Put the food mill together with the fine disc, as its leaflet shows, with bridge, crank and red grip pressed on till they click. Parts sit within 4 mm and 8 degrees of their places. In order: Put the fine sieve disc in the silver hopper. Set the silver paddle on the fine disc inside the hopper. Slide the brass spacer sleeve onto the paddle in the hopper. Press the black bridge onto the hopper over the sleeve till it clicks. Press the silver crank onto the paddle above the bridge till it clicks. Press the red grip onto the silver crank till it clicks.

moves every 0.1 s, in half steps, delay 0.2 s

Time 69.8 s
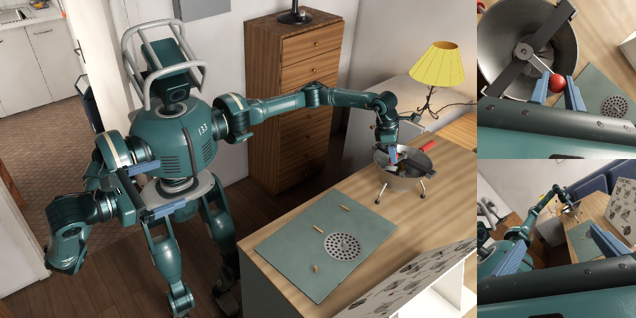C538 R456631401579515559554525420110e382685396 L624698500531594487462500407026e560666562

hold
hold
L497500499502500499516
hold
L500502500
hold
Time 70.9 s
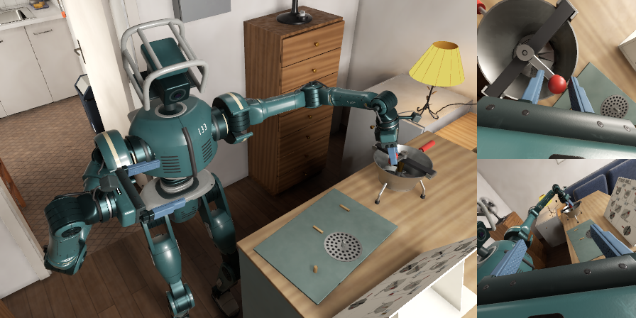C538 R456631401579515559554525420110e382685396 L624696500532594488462501407042e560666562

L473432507500500500540
L447440512500500500538
L426454520
L426466520
L434474517
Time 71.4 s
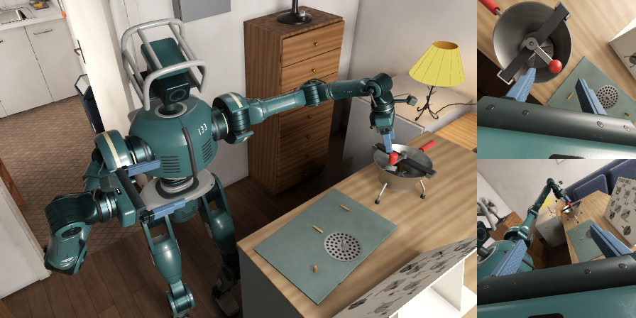C538 R456631401579515559554525420110e382685396 L612680503532594488462501407083e559665564

L451482511
L467488508
L482494504
hold
hold
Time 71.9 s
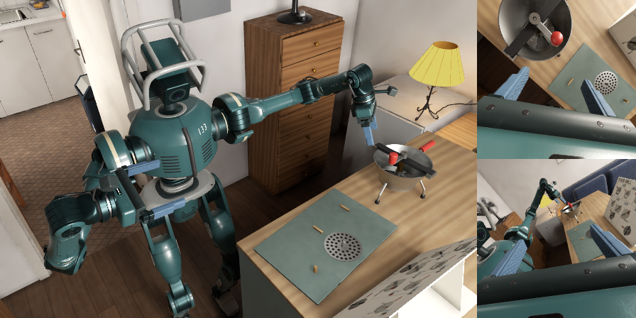C538 R456631401579515559554525420110e382685396 L602676505532594488462501407090e557666568

hold
hold
hold
hold
hold
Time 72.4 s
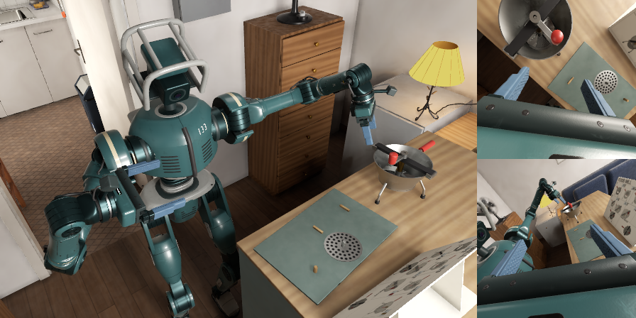C538 R456631401579515559554525420110e382685396 L602676505531594488462501407090e557666568

hold
hold
hold
